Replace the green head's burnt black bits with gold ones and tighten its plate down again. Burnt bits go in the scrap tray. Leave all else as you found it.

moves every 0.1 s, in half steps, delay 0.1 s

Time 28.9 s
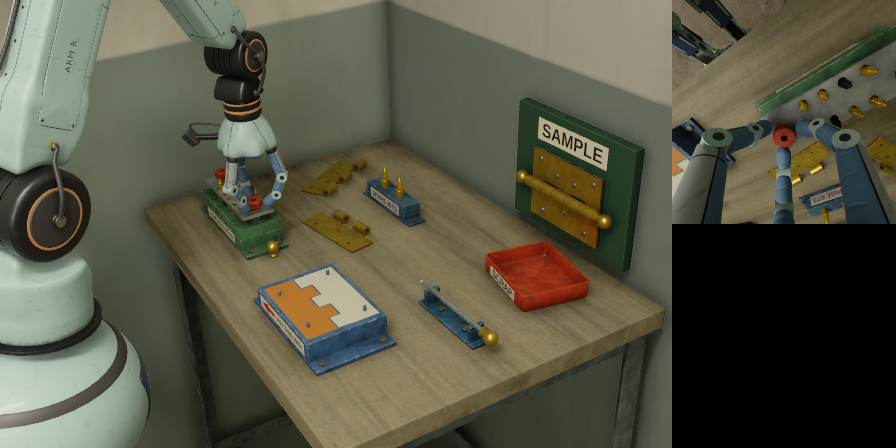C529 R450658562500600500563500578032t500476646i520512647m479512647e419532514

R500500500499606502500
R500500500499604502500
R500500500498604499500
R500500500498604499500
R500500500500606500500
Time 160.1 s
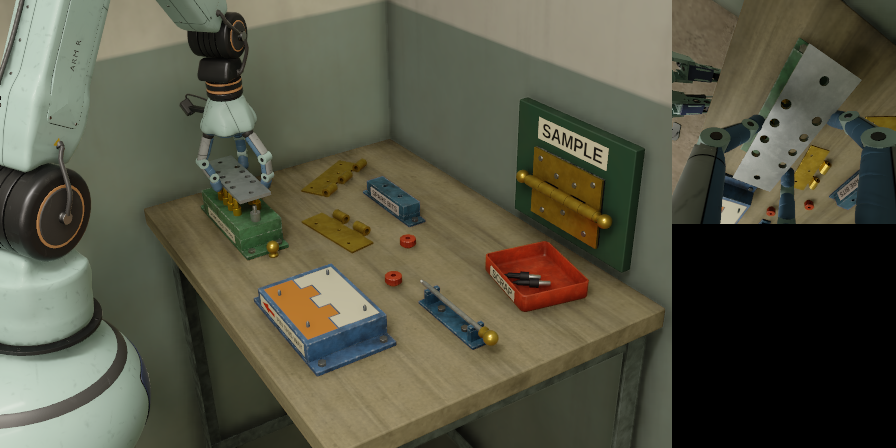C529 R442655578500600500589500546083t500467650i547533646m453533646e416534520

R504504497
R504506497
R503508499
R500508500
R500508500
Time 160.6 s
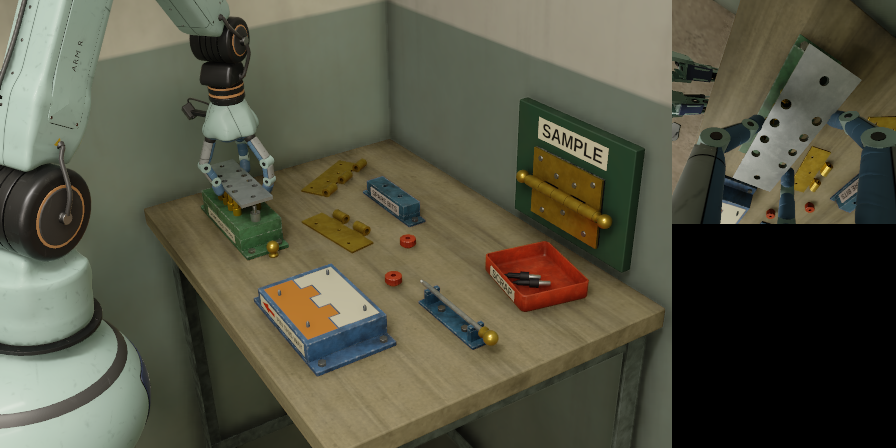C529 R442657578500600500589500546083t500467650i547533646m453533646e417534521

R500508500
R500508500
R500508500
R500508500
R500508500
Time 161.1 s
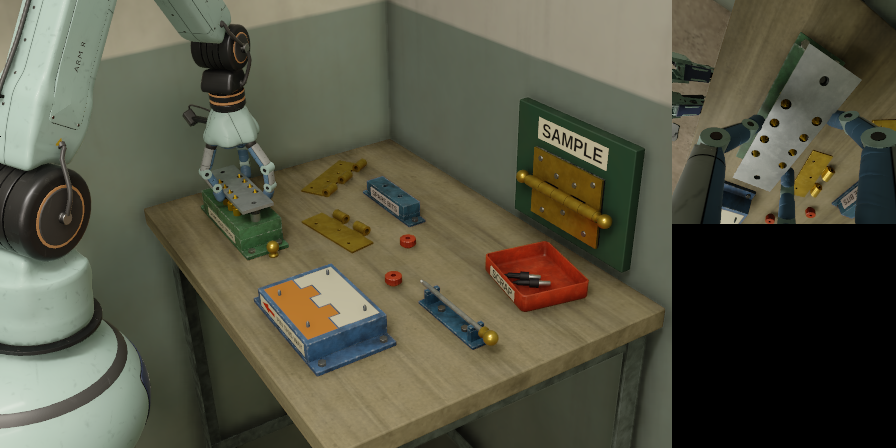C529 R442660578500600500589500546083t500467650i547533646m453533646e418535523

R501508498
R501508498
R500508500
R500508500
R500508500
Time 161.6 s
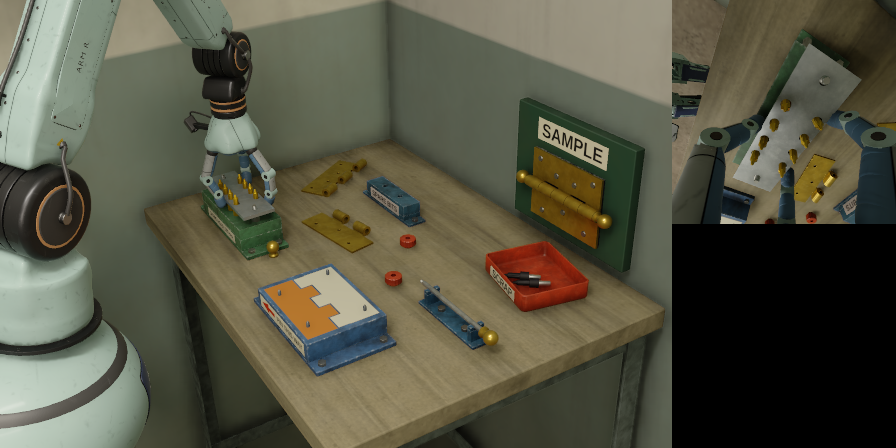C529 R442663578500600500589500546083t500467650i547533646m453533646e419537525

R500498500
hold
R500498500
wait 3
Rt500513497i498495500m501493500
R500500500t500505499i500497500m500497500
Rt500499500i501500500m499500500
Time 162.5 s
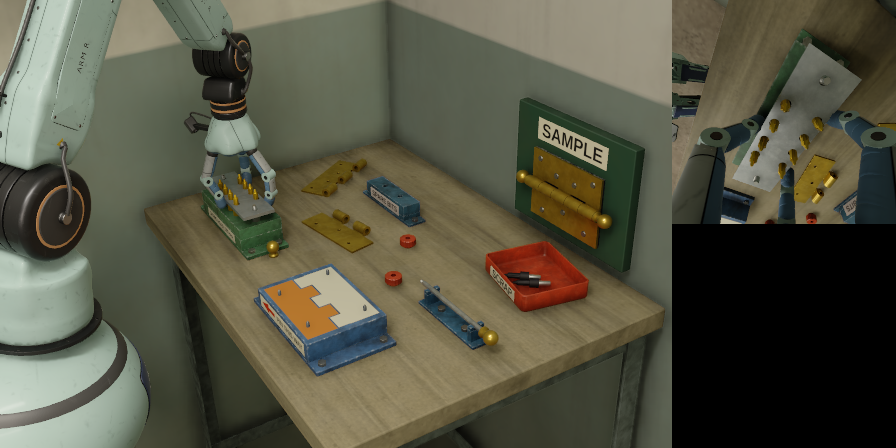C529 R442663578500600500589500546083t500467650i547533646m453533646e419537525

Rt500497500i503501500m498501500
Rt500496499i505502500m496502500
R498498499t500481496i514505500m486505500
R498488499t500477496i512503500m487503500
R500476500t500485497i506499500m494499500
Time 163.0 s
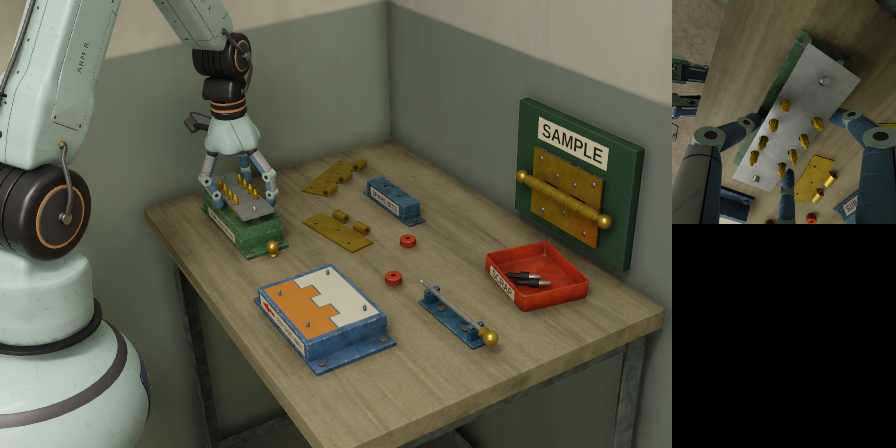C529 R442663578500600500589500546097t500458649i553536646m447536646e419537525

R500466500t500496499i498495500m502496500
R500462500t500502500i494494500m506494500
R502464501t500502500i492494500m508494500
R500474500i492495500m508494500
R500486500t500501500i493496500m508495500
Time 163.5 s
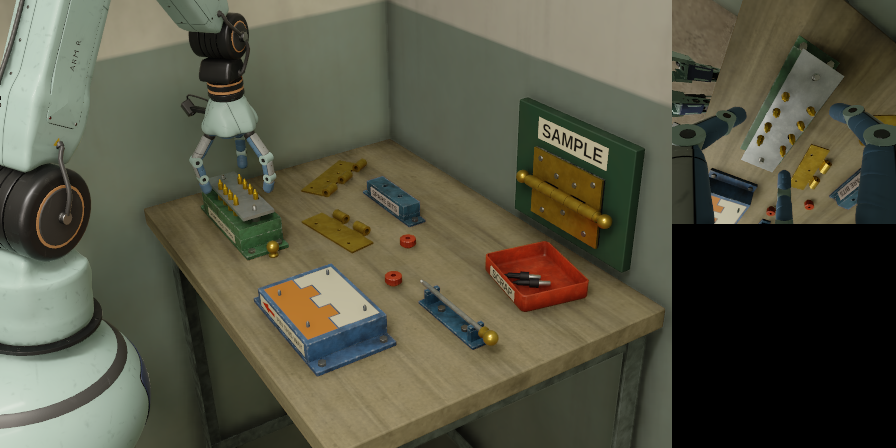C529 R442654578500600500589500546105t500445647i554531646m445532646e416533520

hold
hold
hold
R513492495500494500500t500502500i494497500m506497500
R532484489500486500500t500508500i489494500m511494500
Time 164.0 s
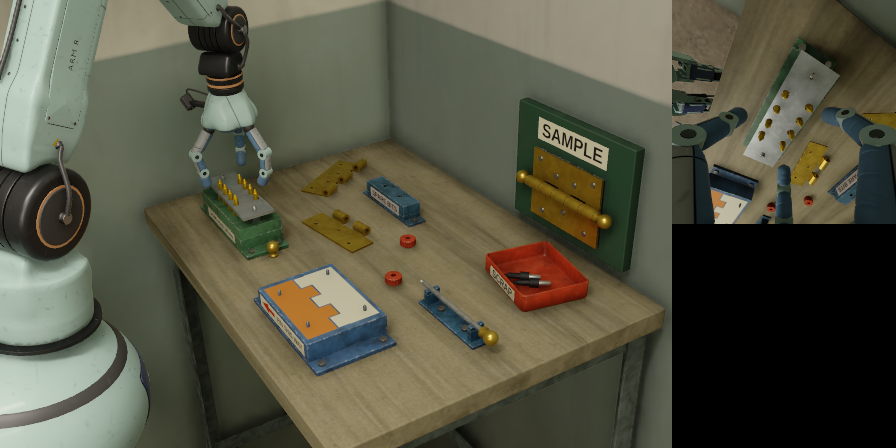C529 R442653578500600500589500546093t500446646i548528646m453527646e416533519

R561488478500474500500t500509500i489494500m511494500
R585496472500464500500t500511500i490494500m510494500
R599500465500458500500t500511500i490494500m510494500
R601502464500458500500t500512500i490494500m510494500
R601500464501456498500t500512500i491494500m509495500
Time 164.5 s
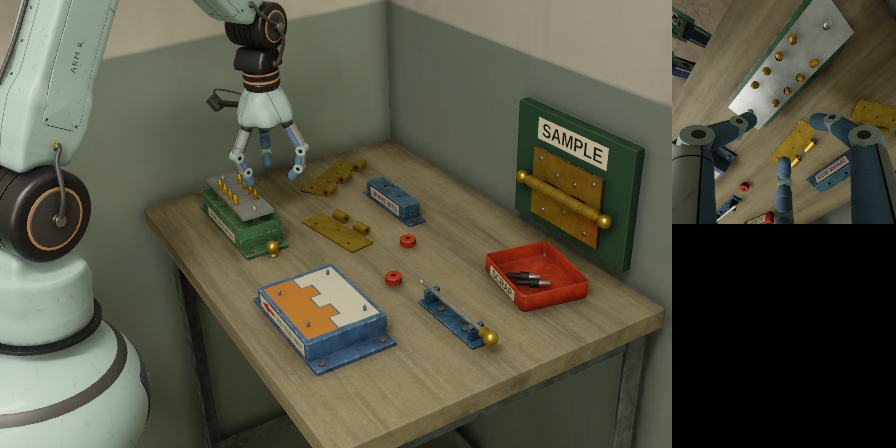C529 R460650572499600500573500568063t500459647i534520646m467519646e422534517

R601500464501456498500t500505500i496498500m504498500
R602500462501456498500t500505500i497498500m503498500
R601502464501456498500t500503499i496498499m504497499
R601502464499456497500t500511497i487492495m513492495
R601502464499458497500t500504499i495497499m505497499
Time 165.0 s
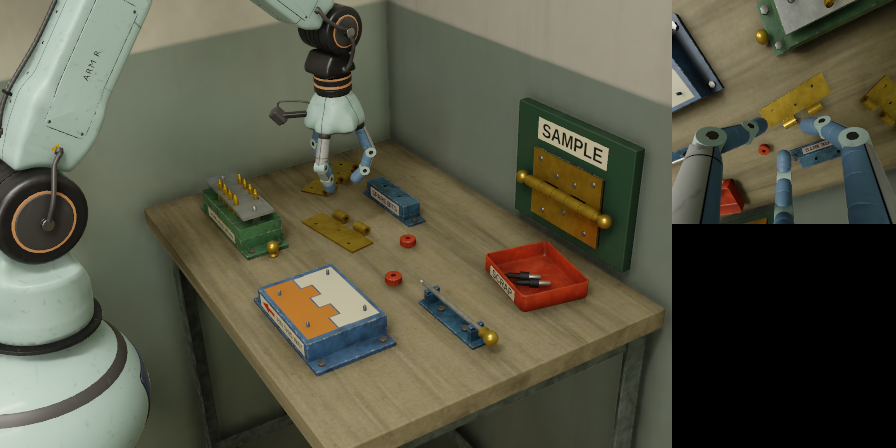C529 R489650562499600501539500592041t500471646i525514646m476514646e434540516

R596510466501460498500t500509497i490494496m510494496
R588526469501462498500t500495502i506504503m493504503
R553552481499476497500i507504503
R522572491498490499500
R505568498
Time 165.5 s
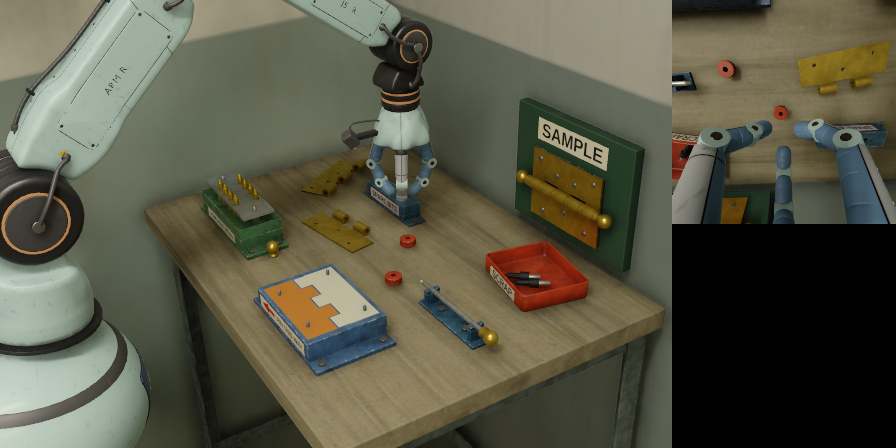C529 R512656553500600500506500600033t500474646i521512646m480511646e448550517

R500550500501498498500
R497526501m499501500
hold
R500500500
hold
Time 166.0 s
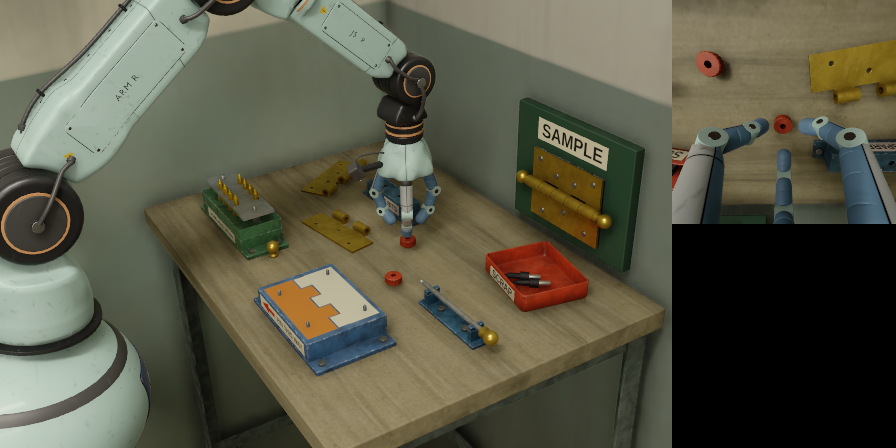C529 R513668553500600500504500600040t500472647i524514647m476514647e452555519

R500500500
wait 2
R503510499
R504522500
R503526499
R501526498
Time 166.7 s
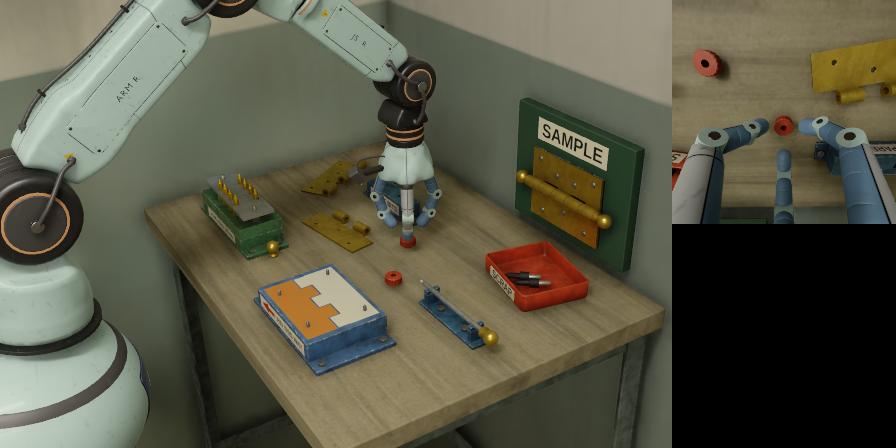C529 R514670553500600500504500600040t500472647i524514647m476514647e453556519

R501524498
R500520500
R500512500
R500504500
hold
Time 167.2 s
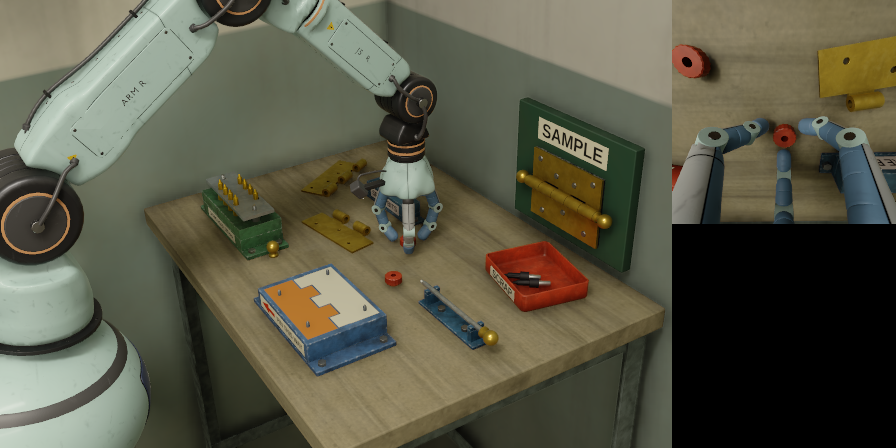C529 R514676553500600500504500600040t500472647i524514647m476514647e455559520

R500500500
Rt500505500i495497500m504497500
hold
Rt500505500m504498500
Rt500505500i495497500m505498500
Rt500505500i495497500m505498500
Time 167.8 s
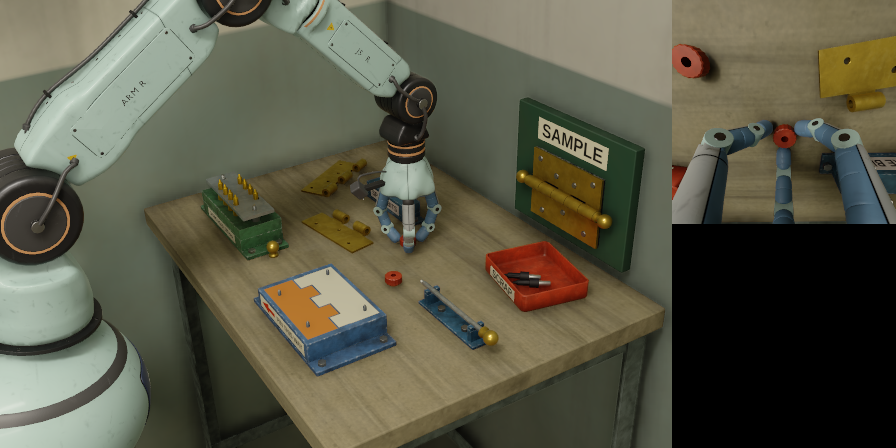C529 R514676553500600500504500600030t500477647i519511647m480512647e455559520

Rt500505500i495497500m505497500
Rt500501500i499499500m501499500
Rt500504498i494496497m506497497
Rt500509496i489493494m511494494
Rt500512494i485492491m514492492
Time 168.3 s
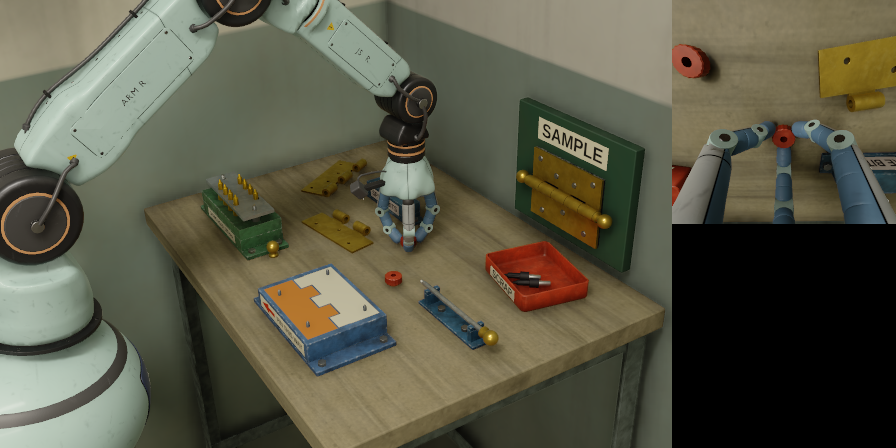C529 R514676553500600500504500600023t500480647i516509647m483510647e455559520

Rt500511495i486492492
hold
hold
R500482500
R500458500
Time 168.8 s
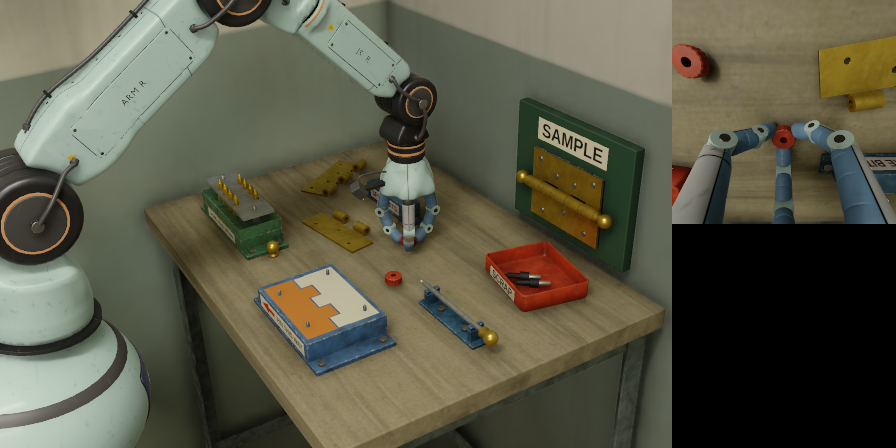C529 R514675553500600500504500600021t500481646i515509646m483509646e455559520

R500434500
R499416502
R496406503500496500500
R488408507499488502500
R457434524499462502500
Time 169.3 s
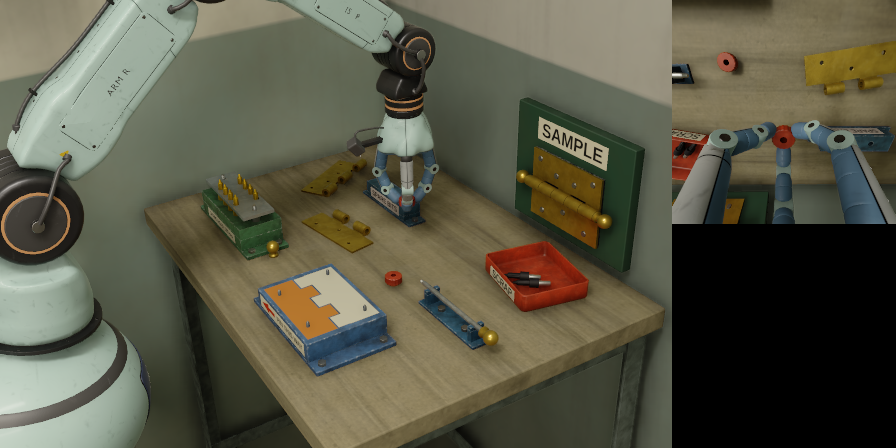C529 R513654553501600500502500600021t500481646i515509646m483509646e448550517

R426466540500434500500
R409484547500418500500
R406494548500414500500
R406500548500412500500
R404500552501410503500i488491493m514494493
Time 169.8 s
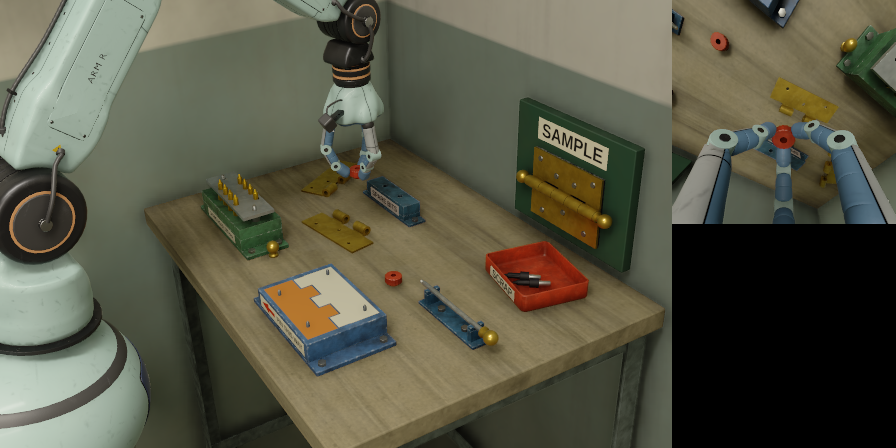C529 R491647564501600500439501579021t500481646i515509646m483509646e436541517

R405500550501412503500
R405500550500414500500
R403500549500412500500
R403498549501412503500
R405498550501414503500
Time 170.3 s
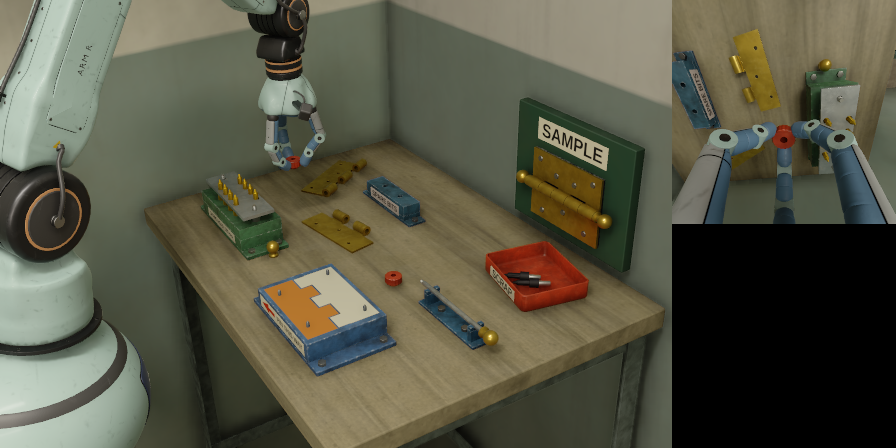C529 R465647578501600499400501506021t500481646i516509646m484510646e424536520

R405500550502414501500
R405500550502412501500
R409502547501416503500
R424516539501432503500
R447530528502450501500
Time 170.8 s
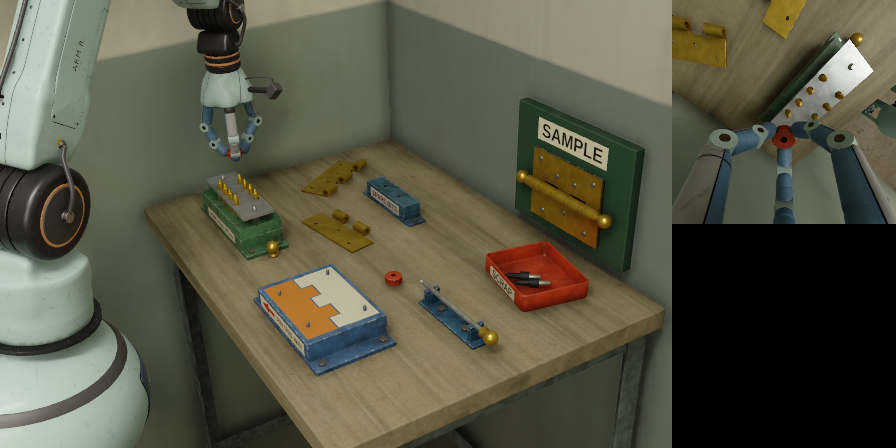C529 R439648592500600500427500432021t500481646i516509646m484510646e416535525

R473536514500474500500i487493493m512493494
R491536505
R500522500
hold
R501500498502500501500
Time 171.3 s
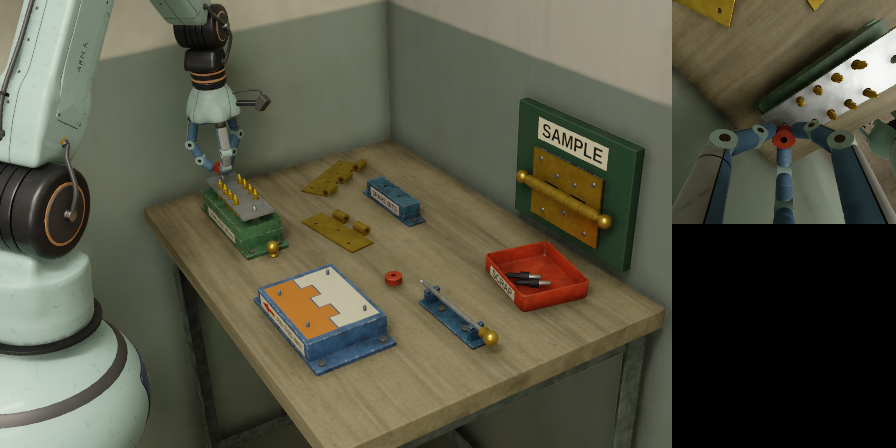C529 R434656594500600500440500420021t500481646i516509646m483510646e415538530

hold
hold
hold
R502504501
R502508501
R500510500
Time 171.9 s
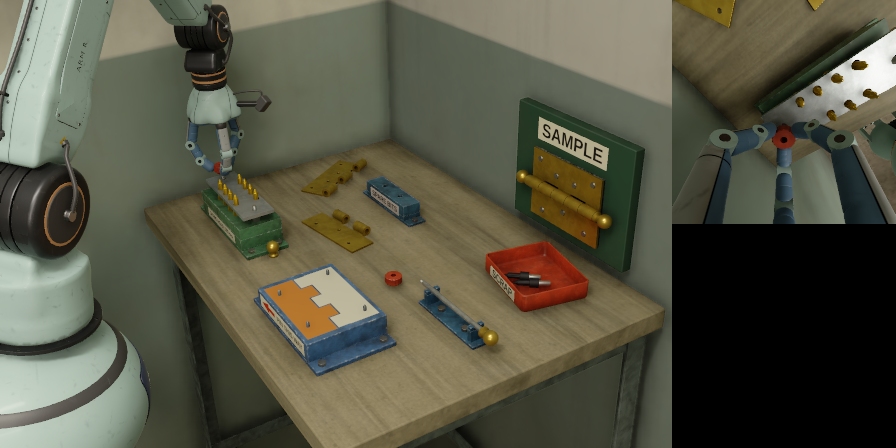C529 R434656594500600500440500420021t500481646i516509646m483510646e415538530

R500508500
R500504500
hold
hold
R500502500500524500500
R500502500500550500500
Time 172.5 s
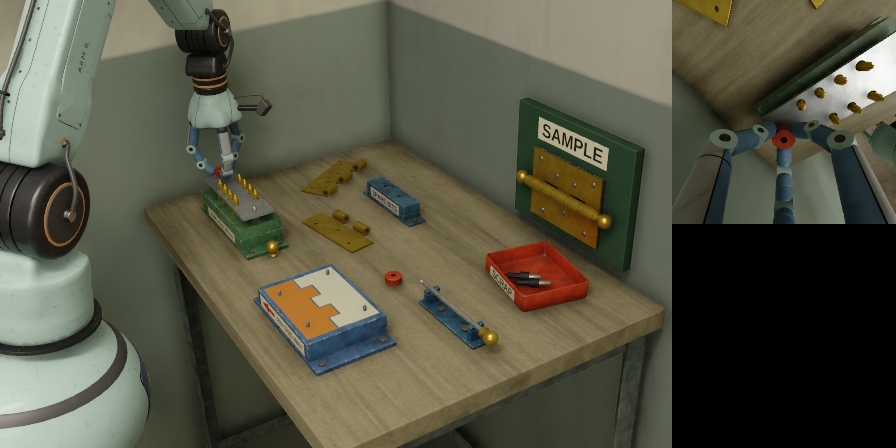C529 R434658594500600500440500420021t500482646i516509646m483510646e415539531

R500502500498576499500
R500502500498598499500
R500502500500606500500
R500502500500606500500
R500502500499606502500
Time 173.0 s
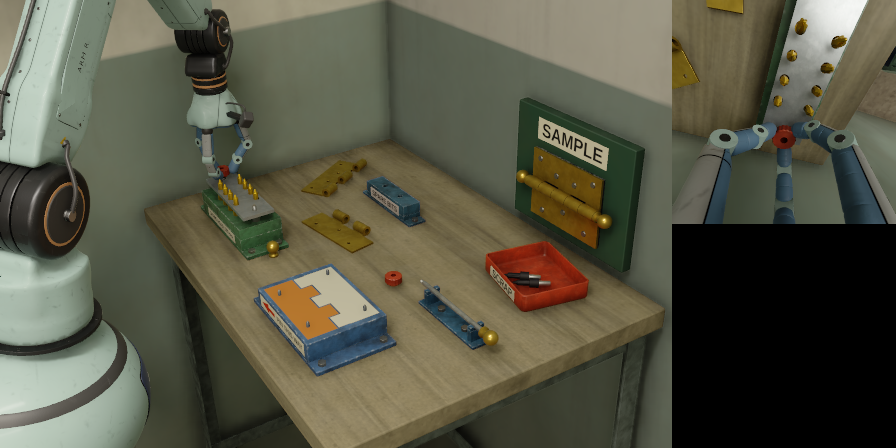C529 R434658594500600500401501484021t500482646i516509646m483510646e415539531

R499502502499608502500
R502502501498610499500
R502502501498606499500
R499502502500608500500
R499502502500608500500
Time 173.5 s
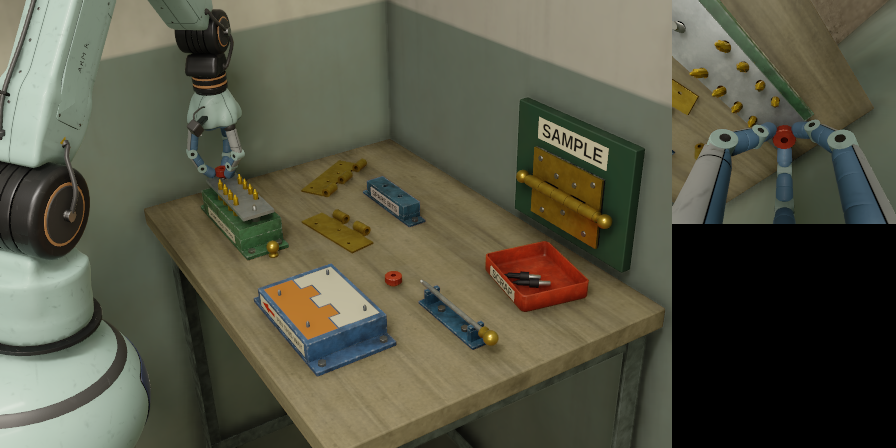C529 R434658594500600500434500575021t500482646i516509646m484510646e415539531

R502500501500608500500
R502498501500608500500
R502498501500606500500
R502496501500608500500
R502496501500608500500
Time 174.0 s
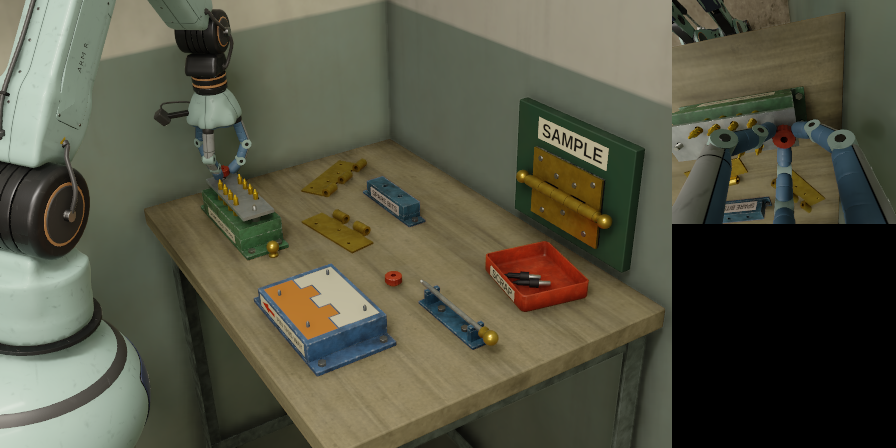C529 R434658594500600500530500595021t500482646i516509646m484510646e415539531

R500494500500600500500
R500494500500564500500
hold
hold
R502494501500500500500
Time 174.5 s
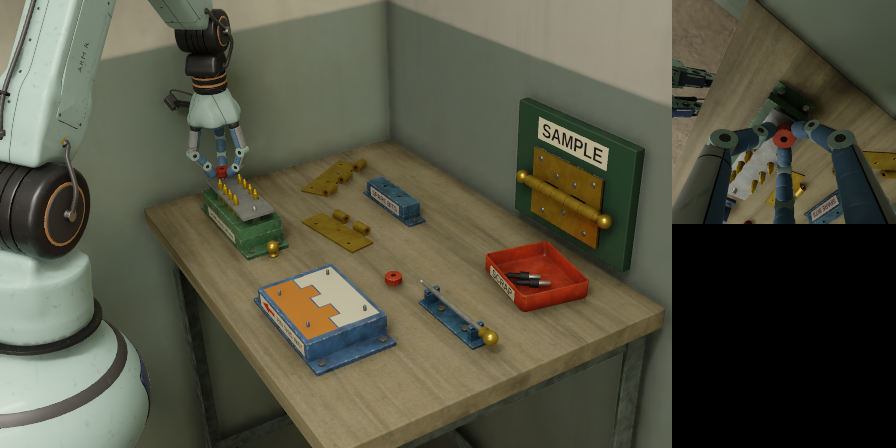C529 R433658594500600500584500554021t500481646i516509646m484510646e415539531

hold
R500500500
hold
hold
hold
R500500500
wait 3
Ri487494494m511492494
R500496500500494500500t500505498i494497498m506496498
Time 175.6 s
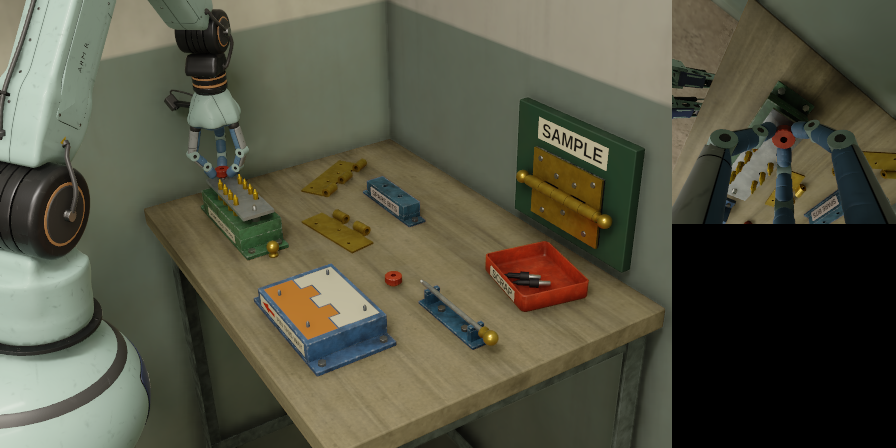C529 R433658594500600500584500554021t500481646i516509646m484510646e415539531

R500496500500484500500t500499500i501500500m500501500
R498502499500456500500t500497500i502501500m498502500
R497508501500434500500t500496500i504502500m497502500
R497508501500452500500t500493500i506503500m494504500
R497504501500482500500t500495500
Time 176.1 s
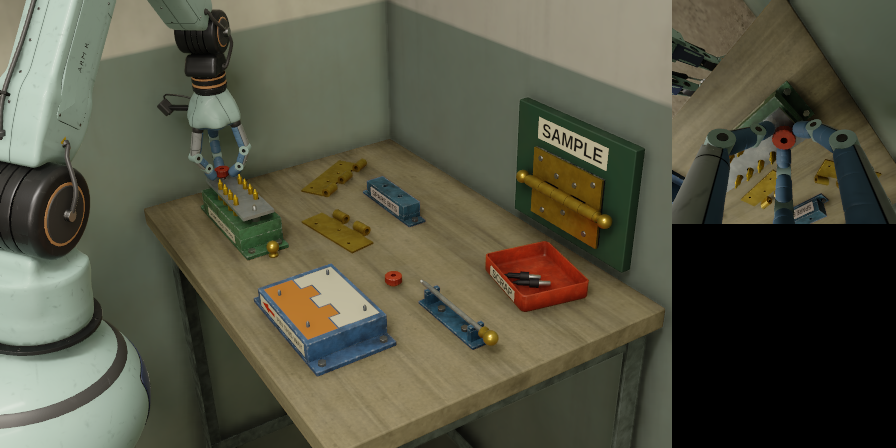C529 R433658594500600500564500577027t500478647i518511647m481511647e415539532

R498500499m497502500
Rt500499500
hold
hold
R493498501
R484494497
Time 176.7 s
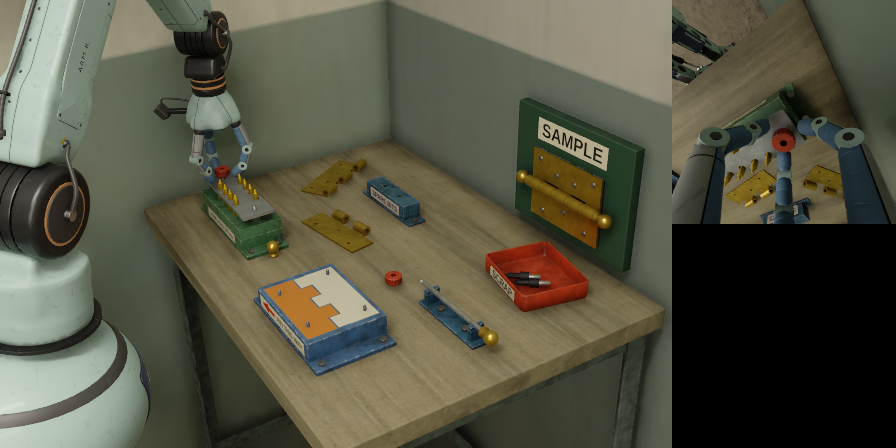C529 R433659595500600500557500582038t500473647i523513647m476514647e415539532

R477496482
R474498470
R466500479m504496499
R461500499m506495498
R467500522m506496498
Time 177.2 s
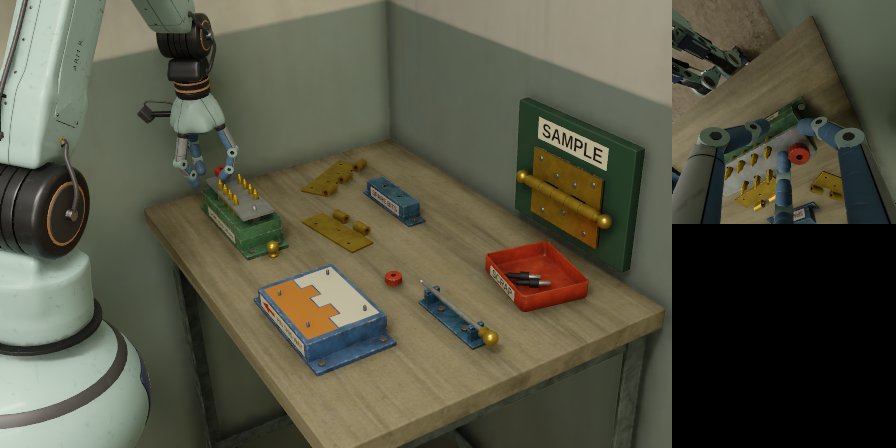C529 R425658590500600500557500582040t500473647i523513647m473515647e412537529

R480502537m506498498
R502502543
R520502543m501504501
R535502524m498507502
R541504502m496507503
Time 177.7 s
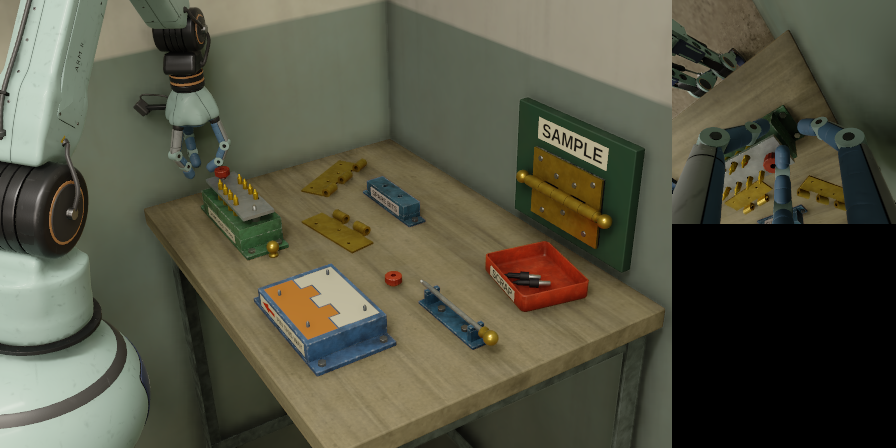C529 R424658599500600500557500582033t500473647i523513647m482509644e411540534

R535502479m494506503
R520500463m493504502
R501500456m493502502
R480500459m495496501
R465500476m499493500
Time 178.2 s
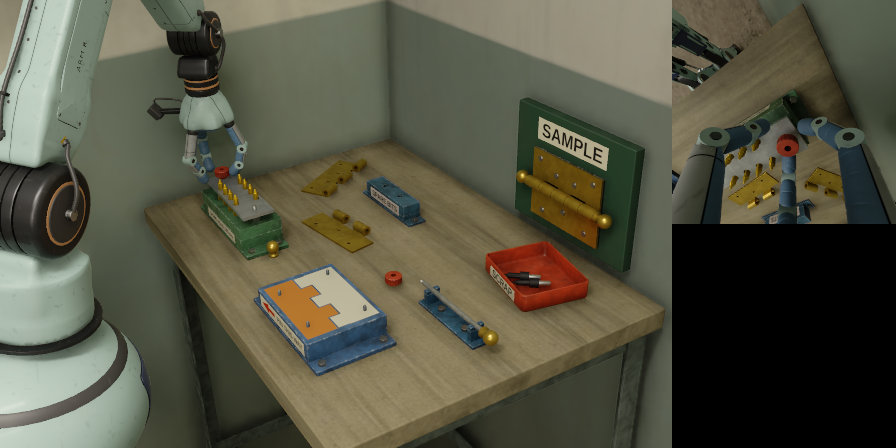C529 R430658592500600500557500582043t500473647i523513647m474522648e414538531

R459502498m503493499
R465502521m505494498
R480502537m507496498
R501502545m507498498
R520502543m506505500
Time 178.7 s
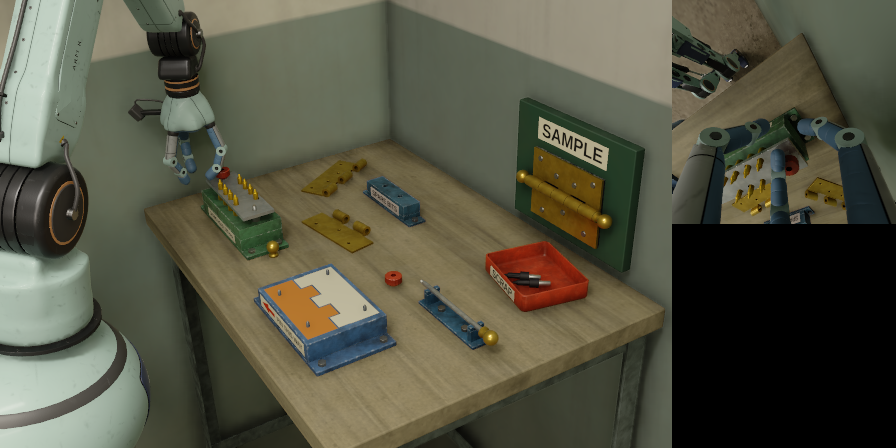C529 R422658595500600500558500582036t500473647i523513647m476505645e411538531

R534502525m501509502
R543504503m496508503
R536502480m494506503
R520500463m493504502
R499500455m493502502
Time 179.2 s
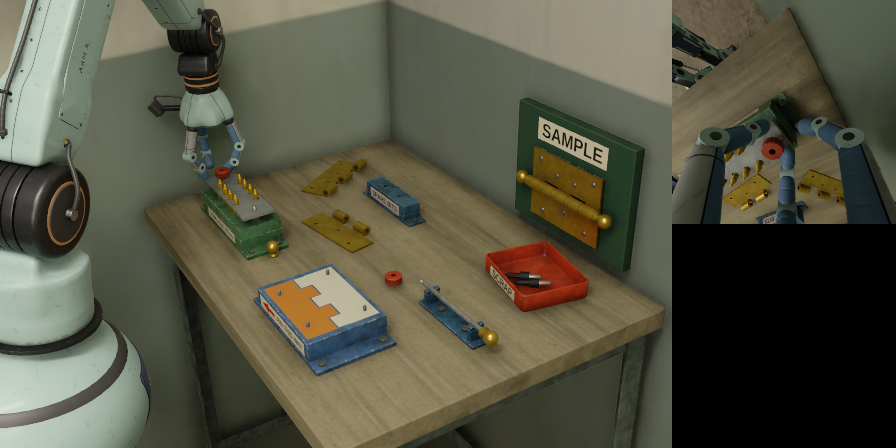C529 R430658597500600500557500582037t500473647i523513647m481518646e414540534

R480502457m495497501
R466502475m499493500
R459502498m503493499
R467500522m505494498
R480500537m507496498
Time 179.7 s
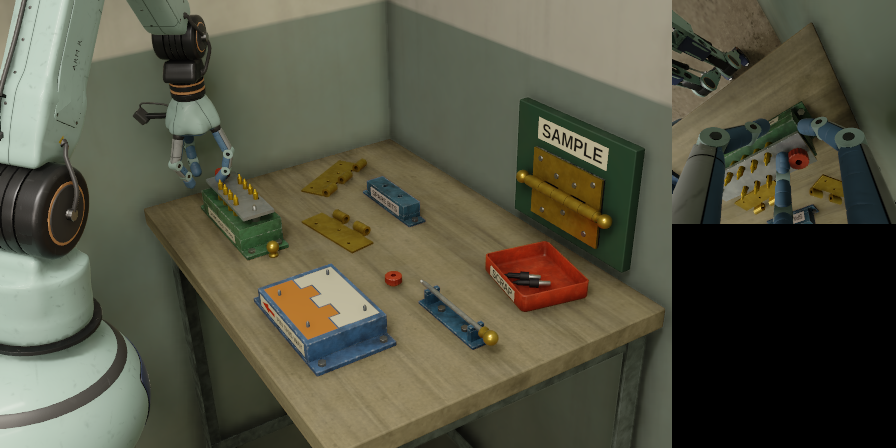C529 R424659591500600500557500582041t500473647i523513647m471514648e412537529

R499500544m507499499
R519502544m506506500
R534502525m501509502
R541504502m497508502
R535500479m494506502
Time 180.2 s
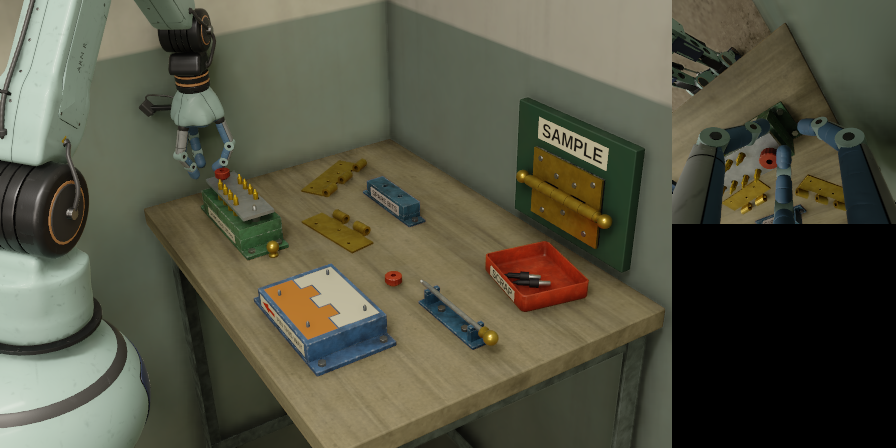C529 R427659600500600500557500582033t500473647i523513647m483511645e412540535

R520500463m493504502
R501500456m493502502
R480500459
R465500476m500495500
R458500495m504492499
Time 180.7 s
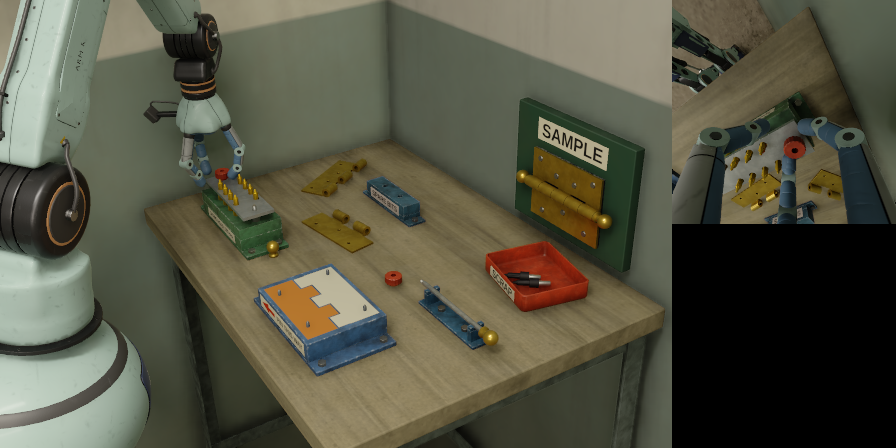C529 R428659591500600501557499582045t500473647i523513647m471525649e413537530

R463500518m509488498
R474502536m515484496
R492502545m524483494
R508502544m531485493
R524502534m537492492
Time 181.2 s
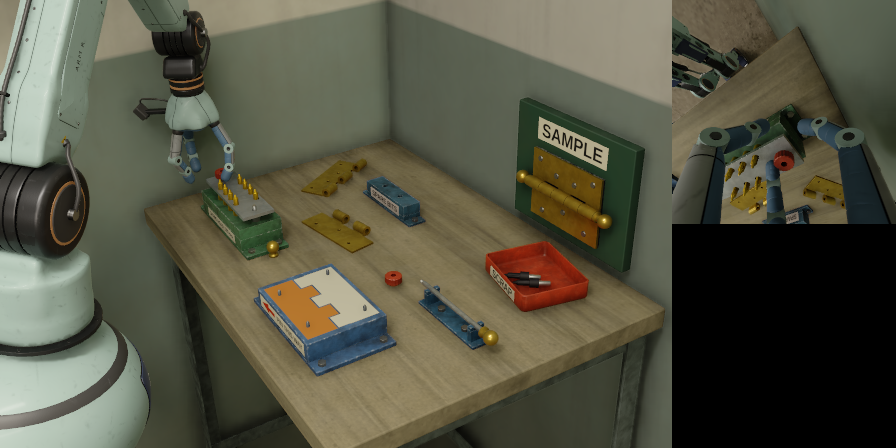C529 R424659596501600499558500581053t500473647i523513647m450506648e411539533

R531500519m541500492
R519498516m540505492
Rm538508491
Rm537511491
Rm539511490
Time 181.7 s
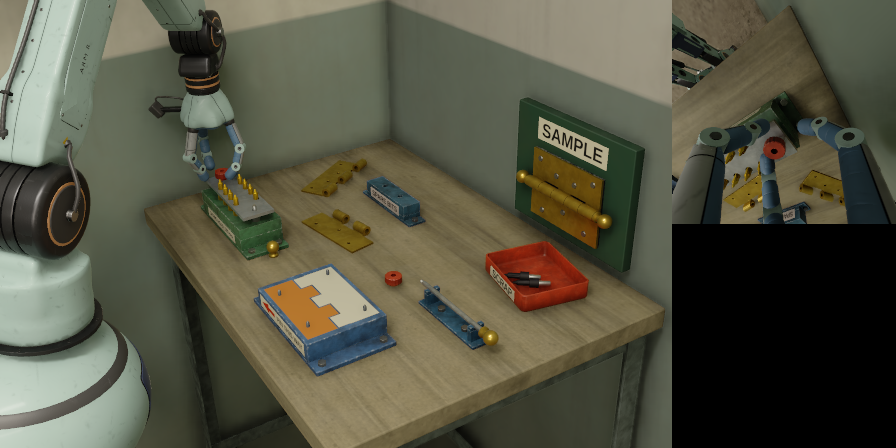C529 R430659598500600499558501581045t500473647i523513647m463500646e414541534

Rm537503488
R496500498m511501495
R510498480m486503507
R516498468m479503510
R518500476m481502508
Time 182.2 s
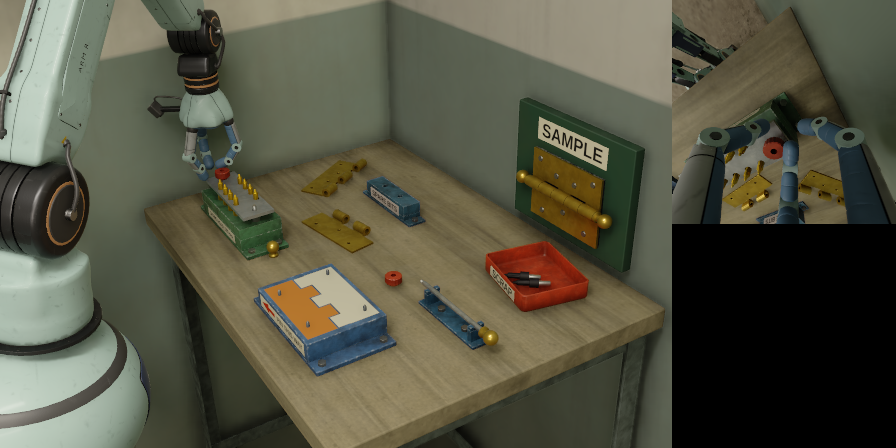C529 R430658597500600500557499582029t500473647i523513647m495513640e414540534

R517504484m482503507
R511504490m484500505
R504502497m491496501
Rm498496500
Rm502496499
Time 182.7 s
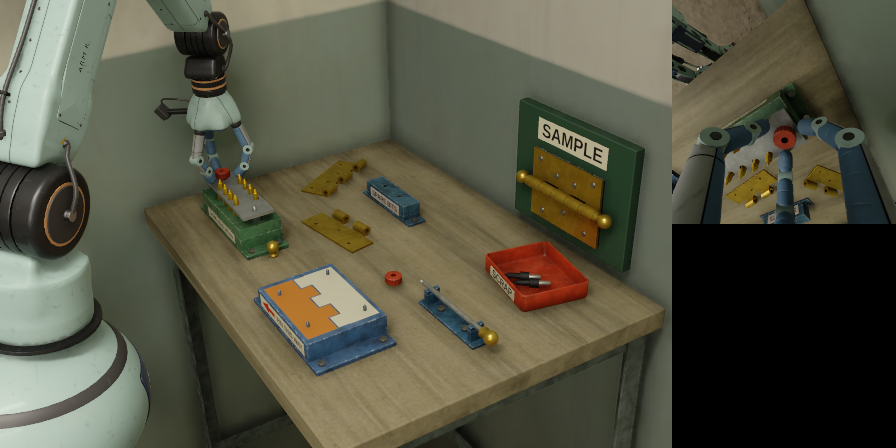C529 R433659594500600500557500582040t500473647i523513647m474516648e415539532

Rm503499499
hold
hold
R500500500500478500500t500502499i497498499m503498499
R500500500500452500500t500506498i492496497m507496497
R500500500500436500500t500502499i497499499m502499499
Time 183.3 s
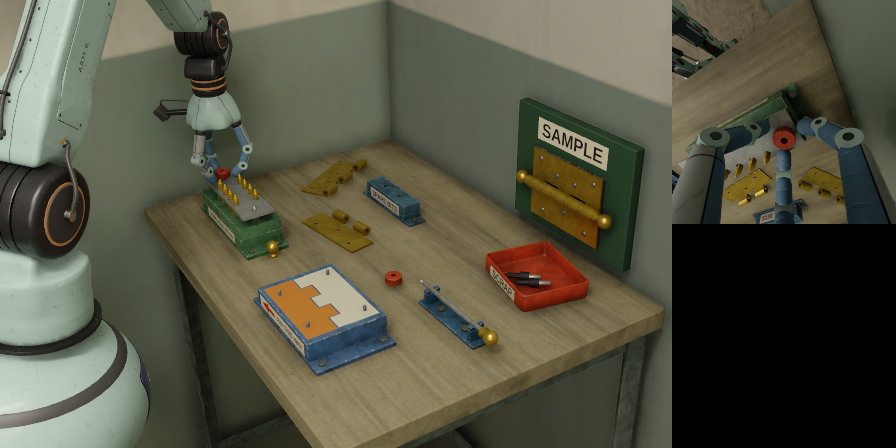C529 R433659594500600500547500588035t500474646i522512646m478513646e415539532

R500500500500428500500t500505499i494497498m506497498
R500500500500426500500t500507497i491495496m510495496
R500500500500424500500t500509497i490494495m511494495
R502502501502424501500t500496502i505503502m497502502
R504502502502430501500t500494503i507504503
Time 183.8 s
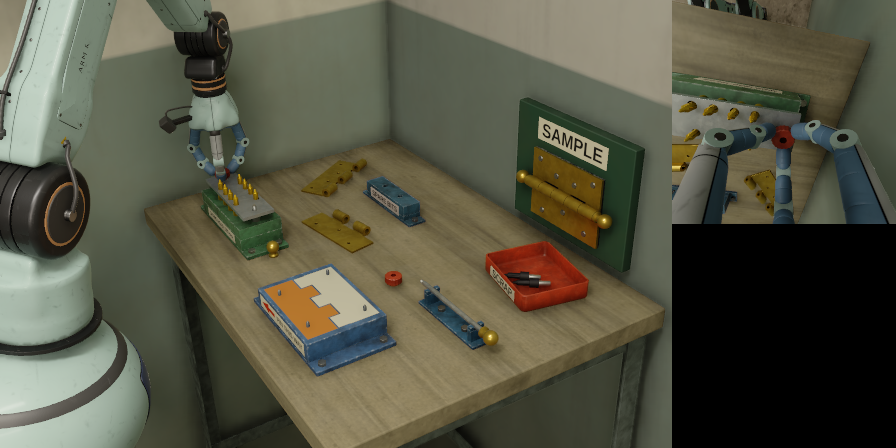C529 R433659594500600500480500598022t500481644i515509644m482509644e415539532

R504502500500458500500t500494503i507505504m496504503
Rt500498501i503502502m498502501
R500500500500498500500
Ri499499499m501499499
Rt500501500m501499500
